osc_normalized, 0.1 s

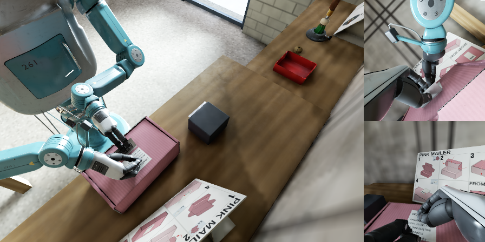R 607 -15 894, 10 71 -69, 99 -13 0, 0, tips 15 41 124, 21 51 126, 4 49 124. L 539 -13 897, 66 -2 -75, -75 2 -66, 0, tips 16 -40 123, 21 -55 125, 4 -55 125. Base. Camera 880 -97 1516, -36 39 -85, 75 67 -1

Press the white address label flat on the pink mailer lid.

[0.009, 0.001, -0.002, 0.000, 0.000, 0.000, 1.00, 0.000, 0.000, 0.000, 0.000, 0.000, 0.000, 0.000, 0.000, 0.000, 0.000, 0.000, 0.000, 0.000, 0.000, 0.000, 0.73, 0.000, 0.041, 0.006, 0.000, -0.040, -0.001, 0.000, -0.041, -0.001, 0.000, 0.000, 0.000]
